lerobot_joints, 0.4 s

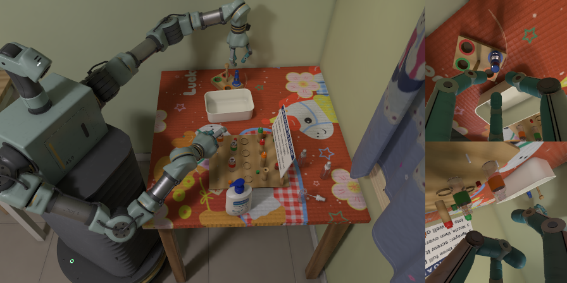R joints 51 -13 -61 83 -139 59 115, 424 359 117, 5 91 -41, -55 37 75, 48, tips 0 28 102, 29 17 147, -30 17 147. L joints 129 87 -117 56 -140 126 -49, 306 754 160, 1 0 -100, 89 46 1, 31, tips 0 23 146, 21 -11 147, -21 -12 147. Torso joints 251. Base. Camera 836 -369 1102, -33 54 -77, 87 48 -3
{"right_j1.pos": 51.2, "right_j2.pos": -13.5, "right_j3.pos": -61.1, "right_j4.pos": 82.6, "right_j5.pos": -138.6, "right_j6.pos": 58.9, "right_j7.pos": 115.0, "right_grip.pos": 34, "right_thumb_x.pos": 0.0, "right_thumb_y.pos": 28.3, "right_thumb_z.pos": 102.2, "right_index_x.pos": 29.2, "right_index_y.pos": 16.5, "right_index_z.pos": 146.8, "right_middle_x.pos": -29.5, "right_middle_y.pos": 16.8, "right_middle_z.pos": 146.5, "left_j1.pos": 129.5, "left_j2.pos": 86.7, "left_j3.pos": -116.5, "left_j4.pos": 55.7, "left_j5.pos": -139.9, "left_j6.pos": 126.0, "left_j7.pos": -49.1, "left_grip.pos": 22, "left_thumb_x.pos": 0.0, "left_thumb_y.pos": 23.4, "left_thumb_z.pos": 146.0, "left_index_x.pos": 20.8, "left_index_y.pos": -11.5, "left_index_z.pos": 146.8, "left_middle_x.pos": -20.7, "left_middle_y.pos": -11.7, "left_middle_z.pos": 146.6, "t1.pos": 251.0, "forward.pos": 0.0, "left.pos": 0.0, "turn_left.pos": 0.0}

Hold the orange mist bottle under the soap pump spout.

{"right_j1.pos": 48.8, "right_j2.pos": -18.0, "right_j3.pos": -61.5, "right_j4.pos": 76.3, "right_j5.pos": -137.4, "right_j6.pos": 56.6, "right_j7.pos": 141.6, "right_grip.pos": 34, "right_thumb_x.pos": 0.0, "right_thumb_y.pos": 28.3, "right_thumb_z.pos": 102.3, "right_index_x.pos": 29.6, "right_index_y.pos": 16.4, "right_index_z.pos": 147.4, "right_middle_x.pos": -29.8, "right_middle_y.pos": 17.1, "right_middle_z.pos": 147.0, "left_j1.pos": 129.6, "left_j2.pos": 86.7, "left_j3.pos": -116.5, "left_j4.pos": 55.7, "left_j5.pos": -140.1, "left_j6.pos": 126.2, "left_j7.pos": -49.1, "left_grip.pos": 22, "left_thumb_x.pos": 0.0, "left_thumb_y.pos": 23.5, "left_thumb_z.pos": 146.0, "left_index_x.pos": 21.4, "left_index_y.pos": -11.7, "left_index_z.pos": 146.4, "left_middle_x.pos": -20.0, "left_middle_y.pos": -12.2, "left_middle_z.pos": 146.0, "t1.pos": 250.7, "forward.pos": -0.1, "left.pos": 0.1, "turn_left.pos": 0.0}
